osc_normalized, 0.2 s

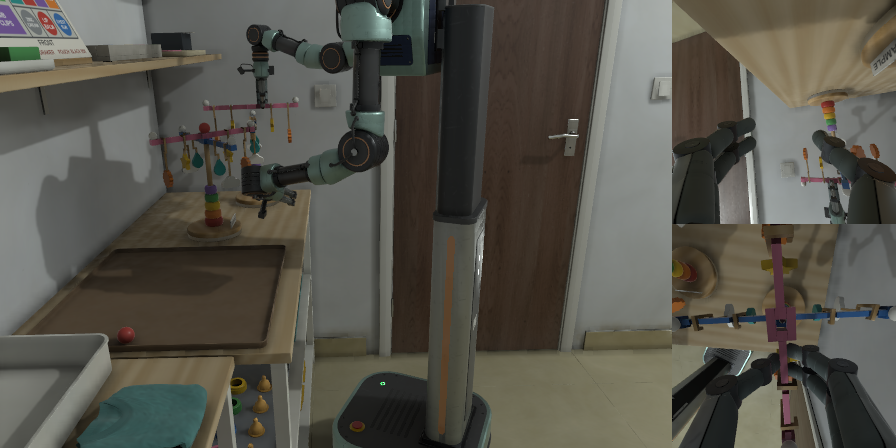R 676 -285 1187, 2 1 -100, 55 -84 0, 2, tips 0 -10 145, 12 9 146, -12 9 146. L 426 55 956, 25 -87 -43, 97 19 17, 62, tips 0 40 146, 12 -39 146, -12 -39 147. Base. Camera -372 1358 1390, 40 -86 -33, -91 -42 -2

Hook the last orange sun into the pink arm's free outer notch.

[-0.003, 0.002, -0.039, -0.011, -0.005, -0.041, 1.00, 0.000, 0.000, 0.000, 0.000, 0.000, 0.000, 0.000, 0.000, 0.000, 0.000, 0.000, 0.000, 0.000, 0.000, 0.000, 0.01, 0.000, 0.000, 0.000, 0.000, 0.000, 0.000, 0.000, 0.000, 0.000, 0.000, 0.000, 0.000]
